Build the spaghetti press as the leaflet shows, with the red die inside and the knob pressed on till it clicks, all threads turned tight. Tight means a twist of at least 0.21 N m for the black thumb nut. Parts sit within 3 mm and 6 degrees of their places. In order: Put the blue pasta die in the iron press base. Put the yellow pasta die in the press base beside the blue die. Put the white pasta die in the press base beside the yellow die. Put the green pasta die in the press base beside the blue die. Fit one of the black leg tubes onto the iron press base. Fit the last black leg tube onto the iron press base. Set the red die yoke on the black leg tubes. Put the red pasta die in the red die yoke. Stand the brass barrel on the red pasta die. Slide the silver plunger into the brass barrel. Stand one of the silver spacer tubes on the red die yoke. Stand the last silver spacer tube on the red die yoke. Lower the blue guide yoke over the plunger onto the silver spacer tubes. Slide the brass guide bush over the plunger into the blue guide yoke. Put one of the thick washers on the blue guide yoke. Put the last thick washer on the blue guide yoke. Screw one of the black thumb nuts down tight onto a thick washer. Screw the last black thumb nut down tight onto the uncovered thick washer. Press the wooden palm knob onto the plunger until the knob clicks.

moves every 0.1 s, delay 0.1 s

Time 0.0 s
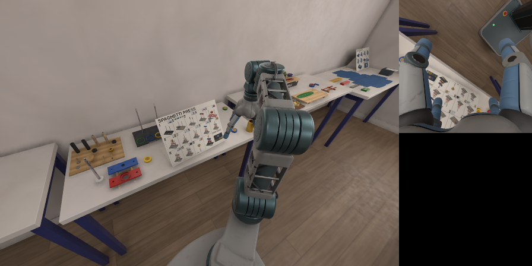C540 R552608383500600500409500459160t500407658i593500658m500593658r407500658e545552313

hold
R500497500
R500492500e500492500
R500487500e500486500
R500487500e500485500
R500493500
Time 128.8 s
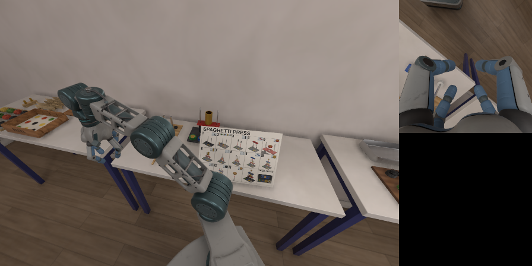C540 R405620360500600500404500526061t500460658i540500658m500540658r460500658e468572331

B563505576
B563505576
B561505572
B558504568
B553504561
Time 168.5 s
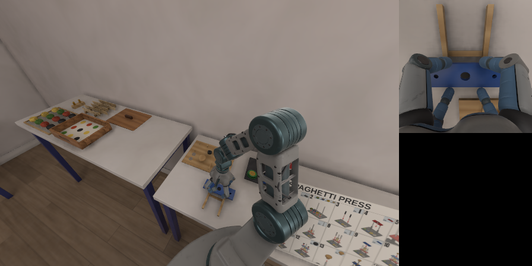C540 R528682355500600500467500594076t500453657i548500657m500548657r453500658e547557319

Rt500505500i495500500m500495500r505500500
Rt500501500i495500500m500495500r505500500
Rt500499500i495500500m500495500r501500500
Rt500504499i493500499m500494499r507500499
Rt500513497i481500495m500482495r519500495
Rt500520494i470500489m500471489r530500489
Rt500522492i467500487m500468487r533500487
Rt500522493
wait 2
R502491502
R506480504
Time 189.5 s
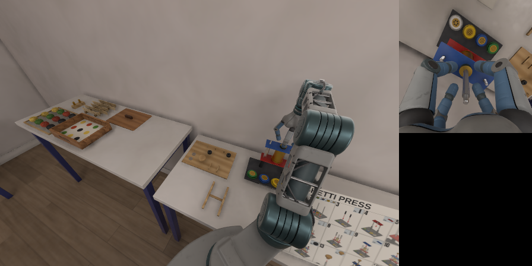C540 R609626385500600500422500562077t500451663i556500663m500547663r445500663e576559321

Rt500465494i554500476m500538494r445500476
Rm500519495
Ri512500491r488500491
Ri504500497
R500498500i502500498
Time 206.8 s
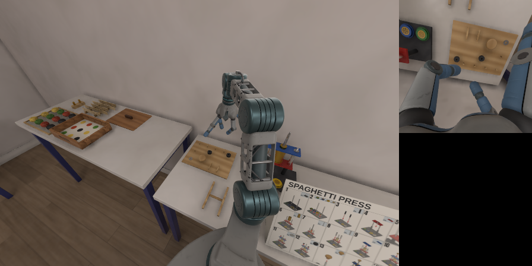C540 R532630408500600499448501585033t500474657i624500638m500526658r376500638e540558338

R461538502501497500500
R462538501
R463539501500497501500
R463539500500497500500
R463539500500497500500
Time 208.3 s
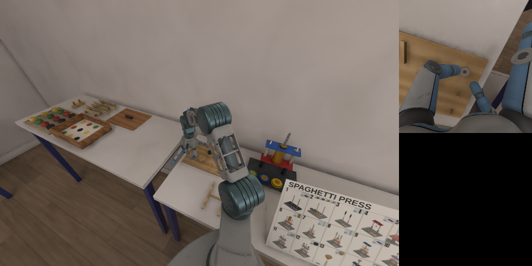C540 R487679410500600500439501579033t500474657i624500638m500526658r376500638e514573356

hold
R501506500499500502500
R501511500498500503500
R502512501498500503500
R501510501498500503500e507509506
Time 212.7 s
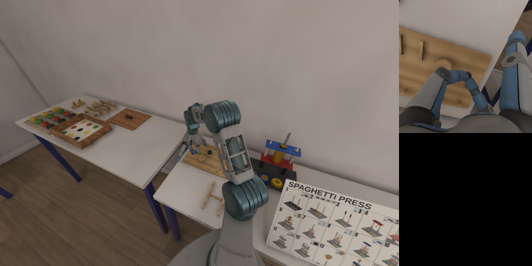C540 R497667407500600500441500581003t500491657i608500651m500513657r402500656e522567350

R543471488500504500500
R544473488499504500500
R545474489499504500500
R544474490499504500500
R545474490500504500500
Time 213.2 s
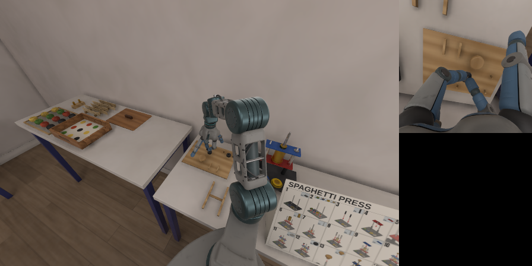C540 R520653401499600500447499585003t500491657i608500651m500513657r402500656e537558337

R545474491500504499500
R546475492499504499500
R546475493499504500500
R546476493499504500500
R547477494500504499500
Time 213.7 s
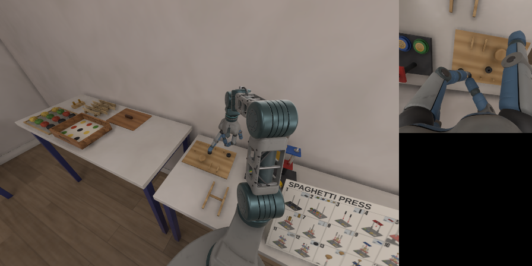C540 R544639397499600500453500588003t500491657i608500651m500513657r402500656e548555327

R547478495500504499500e520500490
R548479495500504500500
R549481495500504500500
R549482496500504500500
R549484496499504500500
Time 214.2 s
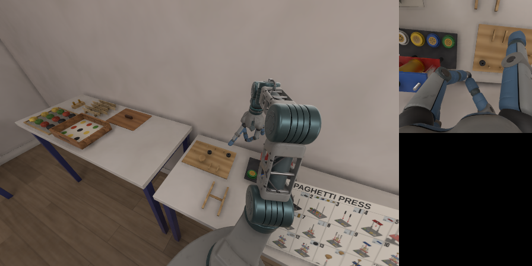C540 R570628394500600500460499592003t500491657i608500651m500513657r402500656e558555323

R550486495499504499500
R547490496500504499500
R541494497
R531502497500502500500
R520508498500502500500
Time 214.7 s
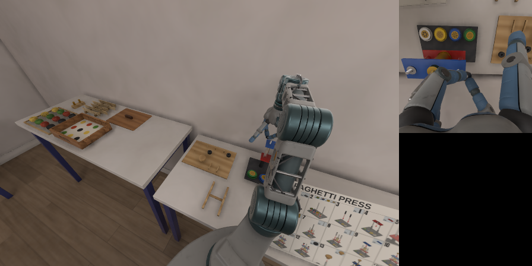C540 R592624392499600500465500594003t500491657i608500651m500513657r402500656e566557325

R509507499
R502503500
hold
hold
hold
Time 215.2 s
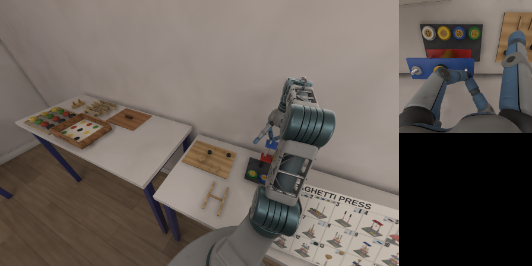C540 R595626392500600500466500594003t500491657i608500651m500513657r402500656e568558325

R499501500
R499502500
R500503500
R500504500
R500505500
R500504500
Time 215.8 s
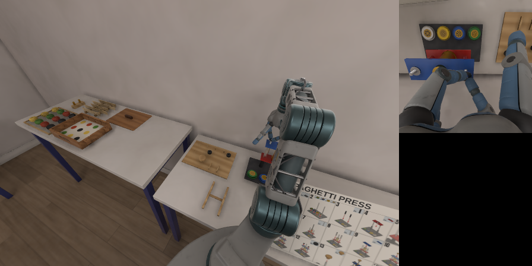C540 R595628392500600500466500594003t500491657i608500651m500513657r402500656e567558325

R500504499
R500504499
R500503500
hold
R500501500
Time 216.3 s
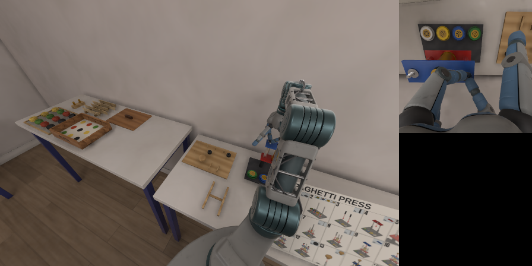C540 R595630392500600500466500594003t500491657i608500651m500513657r402500656e568558325

hold
hold
Rt500506497m500490495r501500500
Rt500494503i499500501m500502501
Rt500467508i494500503m500523507r502500501
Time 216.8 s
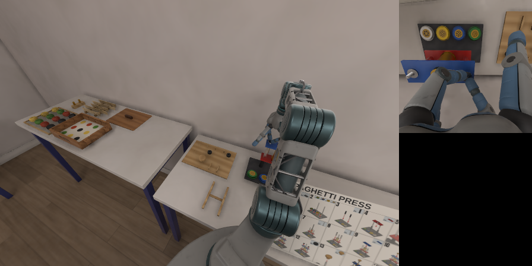C540 R595630392500600500466500594003t500490658i608500651m500512657r403500656e568558325

Rt500442507i492500504m500561507r503500501
Rt500431498i488500505m500570500
Rt500456495i490500504m500550496
Rt500474493m500532492r501500501
Rt500488496
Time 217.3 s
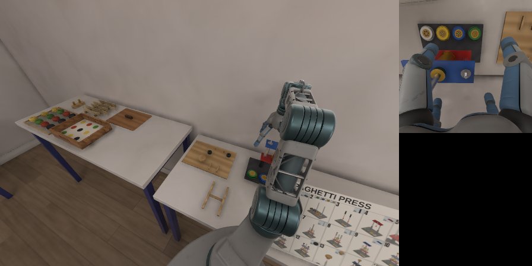C540 R595630392500600500466500594152t500414660i595500657m500585661r406500657e568558325

Rt500493497
R499499501t500503499i494500500m500497499r507500500
R493498504500501500500t500511499i488500500m500489499r512500500
R486498508500503500500t500511500i488500500r511500500
R476508513500504500500t500511499i489500499m500490499r510500499
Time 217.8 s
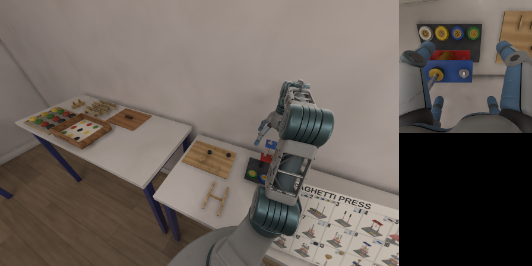C540 R592629393500600500468500595146t500418658i583500658m500583658r416500658e566558326

R469521517500505500500t500512500i489500500m500489500r510500500
R465529519500506500500t500512500i488500500m500488500r511500500
R463531520500506500500t500512500i488500500m500488500r511500500
R463531520500506500500t500512500i488500500m500488500r511500500
R464532520501506500500t500512500i488500500m500488500r511500500
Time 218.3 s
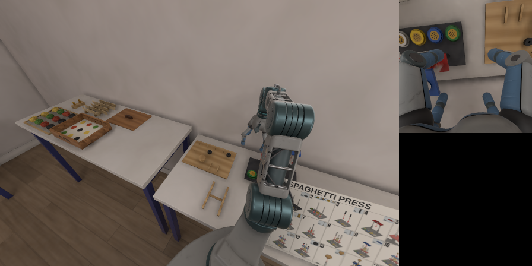C540 R574643403500600499478501598111t500436658i566500658m500566658r432500658e559560335

R465535518501507500500t500512500i488500500m500488500r511500500
R466537516500507500500t500512500i488500500m500488500r511500500
R468539514500506500500t500512500i488500500m500488500r511500500e489513522
R471540513501506500500t500512500i488500500m500488500r512500500
R476538510501506500500t500512500i488500500m500488500r512500500
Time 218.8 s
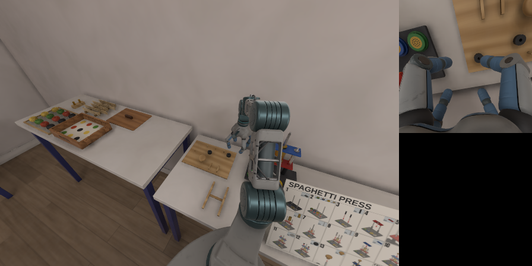C540 R557664412500600499490501600074t500456658i548500658m500549658r449500658e552566347

R478535508501505500500t500512500i488500500m500488500r513500500
R484529506501504500500t500505500i487500500m500487500r513500500
R490523503500503500500t500506500i493500500m500489500r513500500
R496513501i494500500m500494500r506500500
Rt500501500i499500500m500499500
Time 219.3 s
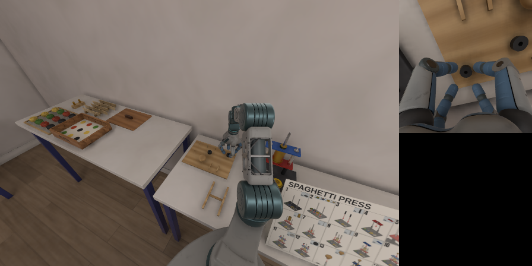C540 R549678414500600499497501600044t500468658i534500658m500532658r466500658e548572355

Rt500504499i493500498m500494498r506500498
Rt500501500i498500500m500499500r503500500
Rr502500500
R500503500
R500510500
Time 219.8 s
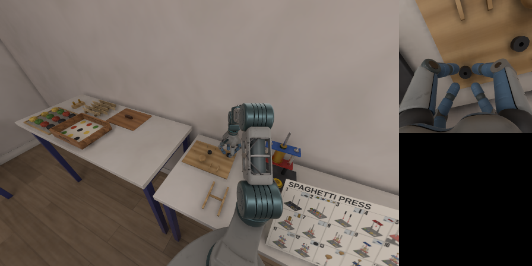C540 R549678414500600500497500600041t500470658i531500658m500530658r469500658e548572355

R500514500t500505500i495500500m500495500r505500500
R500513500
R500509499t500506500i494500500m500495500r505500500
Rt500505500i495500500m500495500r505500500
Rt500505500i495500500m500495500r505500500
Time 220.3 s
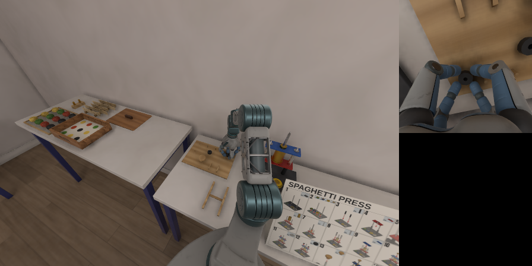C540 R549683414500600499496501600029t500477658i525500658m500525658r475500658e548574357

Rt500506500i495500500m500495500r505500500
Rt500501500i499500500m500499500r506500500
Rt500506497i491500496m500491496r508500496
Rt500511494i483500491m500482491r516500491
R500499500t500516492i476500487m500476487r522500487
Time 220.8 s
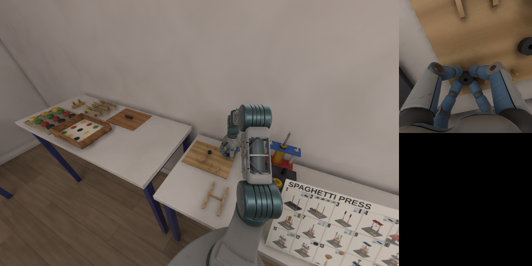C540 R549683414500600500497500600023t500480657i522500657m500522658r479500657e548574357

R502490499
R504480498500499500500t500514493i478500488
R509470495500498500500
R513463492500497500500
R517457489500497500500
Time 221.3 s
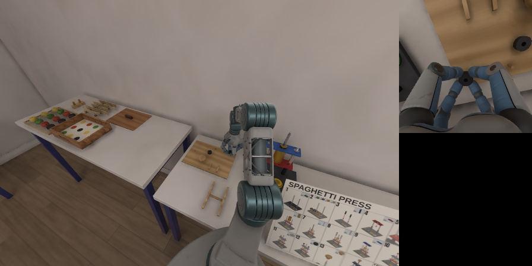C540 R553672412500600500494500600022t500480657i521500657m500522657r480500657e550568351

R519454487500497500500
R521453487500497500500
R521452487499497500500
R522453487499497500500
R522453487499496500500e511492478
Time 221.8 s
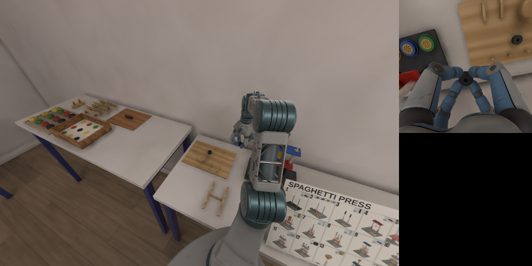C540 R564647405500600500488500599022t500480657i521500657m500522657r480500657e554560337

R522453487500496500500
R524454486500497500500
R524455486499497500500
R526456486499497500500
R529458486499496500500
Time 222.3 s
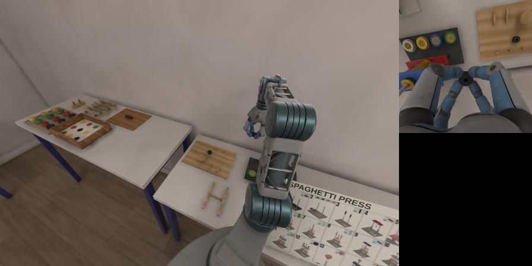C540 R576622398500600500482500598022t500480657i521500657m500522657r480500657e559556327

R531460485500496500500
R536466484500497500500
R541472483499497500500
R545480482499497500500
R548487482500496500500
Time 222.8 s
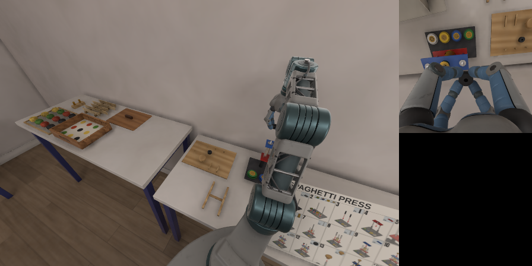C540 R596605389500600500475500597022t500480657i521500657m500522657r480500657e566557325

R549494481500497500500
R549502482500497500500
R543517484500497500500
R535530487500496499500
R523538491500497499500
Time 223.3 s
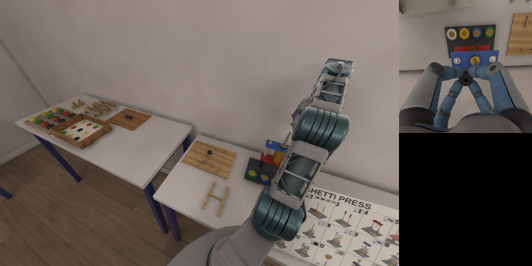C540 R619610380500600500469500595022t500480657i521500657m500522657r480500657e577560323

R513540495500497500500e509501491
R505535498e506501494
R502527499500499500500e502500496
R500514500500499499500e500500498
hold
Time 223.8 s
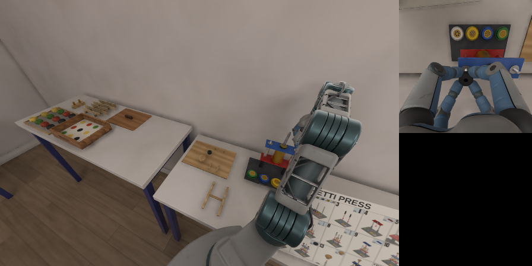C540 R623626379500600500466500594022t500480657i521500657m500522657r480500657e580560320

hold
hold
R499500500
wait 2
R500500500
R500502500
R500504500
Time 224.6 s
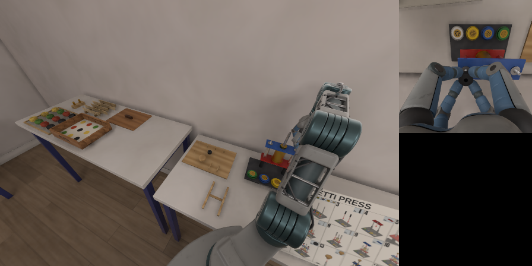C540 R623626379500600500466500594022t500480657i521500657m500522657r480500657e580560320

R500505500
R500505500
R500505500
R500505500
R500506500
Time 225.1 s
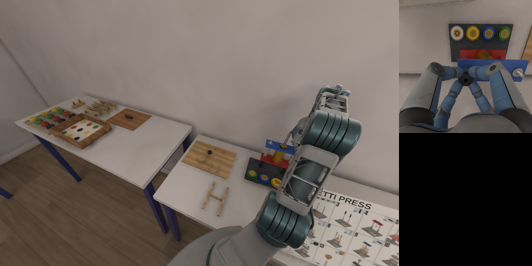C540 R623629379500600500466500594022t500480657i521500657m500522657r480500657e580560320

R500506500
R500505500
R499504500
hold
R500500500
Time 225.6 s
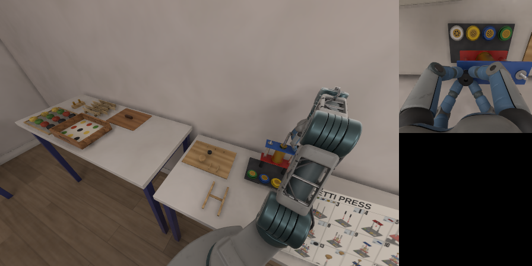C540 R623632379500600500466500594022t500480657i521500657m500522657r480500657e580560320

hold
Ri478501489m501477488r521501489
Rt500510495i483501492m501482491r516501492
R500501500t500504499i494500498m500494498r506500498
R500502500t500499500i501500500m500501500r499500500
R500503501t500497500i503500500m500503500r497500500
R500504502t500495500i505500500m500505500r495500500
R502503506t500493500i506500500m500506500r494500500
R502501510t500494500i504500500m500503500
R490500508r498500500
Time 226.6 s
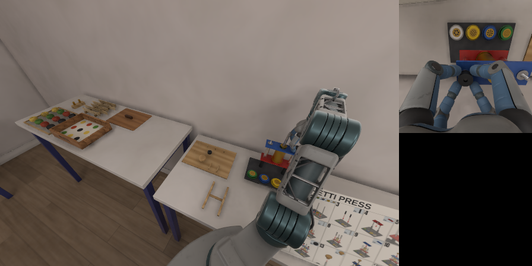C540 R623633380500600500466500594036t500472658i527500658m500528658r473500657e581562323

R478500500
R484500484t500503499
R502499473t500504499
R523500480t500503499i495500499m500495499r510500497
R531500499t500505498i490500496m500490496r518500494
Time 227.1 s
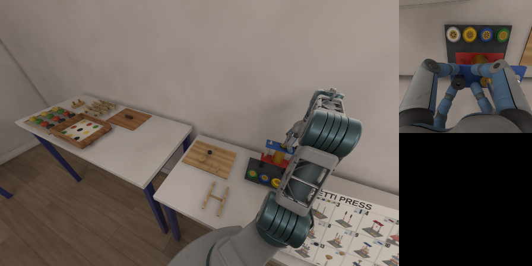C540 R621633375501600500465500594039t500471657i528500658m500529658r466500659e579559317

R520501523t500501500i501500500m500495498r502500499
R501502529t500499501i504500501m500493498r497500501
R480501520501501499500
R469503501i491500498m500501500
R478501477t500504499i496500499
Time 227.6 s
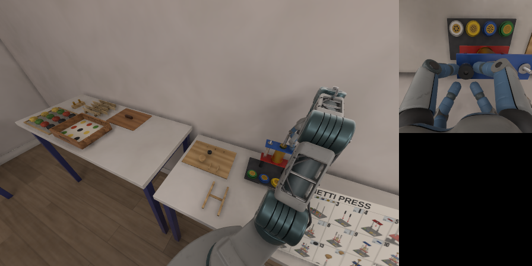C540 R622633382500600500466500594041t500466659i530500658m500527657r473500657e579561322

R498500470t500507498m500501500
R522501480t500503499
R532500500t500501500r511500497
R521500522t500499500r505500499
R500502530m500492498r501500500
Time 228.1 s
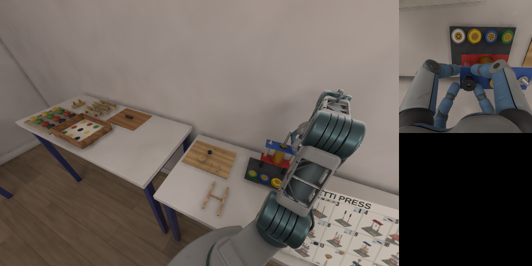C540 R627632377500600500466500594041t500473657i529500658m500533659r472500657e583562322

R477500520e492500507
R469502501i490500498m500499500
R479501477t500505499i496500499
R499500470t500507499i499500500
R522501480r506500498
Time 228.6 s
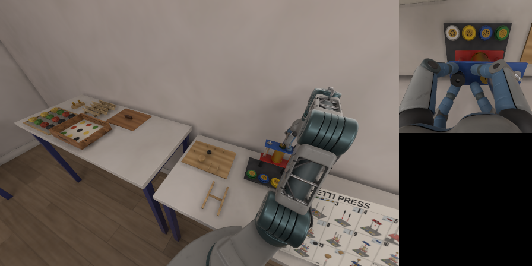C540 R619632378501600501465500594037t500471658i527500657m500528657r464500660e579558317

R532501500t500501500i501500500r510500497
R521501523t500499500
R500502530m500492498r501500500
R477500520i494500499
R468501500i490500497m500499499
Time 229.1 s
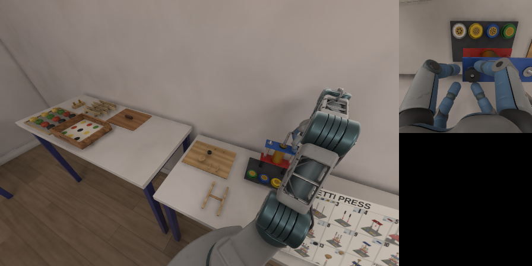C540 R625633383499600500466500594038t500471658i534500659m500528658r473500657e582562325

R479500477t500505499i496500499
R499499470t500507498m500501500
R522501480t500503499r506500498
R531501500t500501500r510500497
R520501523t500499500m500495499r504500499
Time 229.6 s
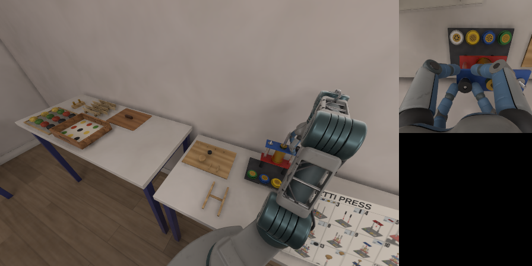C540 R623632376500600500465500594043t500473657i528500657m500535659r470500658e582560320

R500502531m500491498r501500500
R477500520m500496499
R469501500i490500498m500499500e484489487
R479500477t500505499i496500499
R500500470t500507499i499500500
